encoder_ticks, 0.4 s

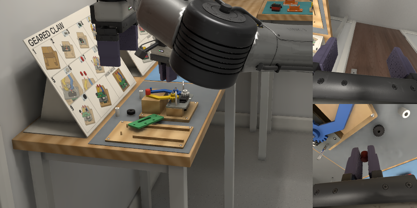R joints 100 41 -116 96 -85 70 -13, 550 -233 77, 0 0 -100, 91 -42 0, 14. L joints 109 53 -88 102 105 -104 51, 499 292 315, 0 0 -100, 0 100 0, 94. Torso joints 316. Camera 148 1203 605, 27 -88 -38, -96 -28 -4
3182,2513,730,3145,1085,2846,1905,14,3285,2653,1042,3206,3239,867,2623,94,316

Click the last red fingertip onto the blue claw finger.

3170,2395,770,3052,1118,2877,1881,0,3285,2653,1042,3207,3240,868,2625,94,316
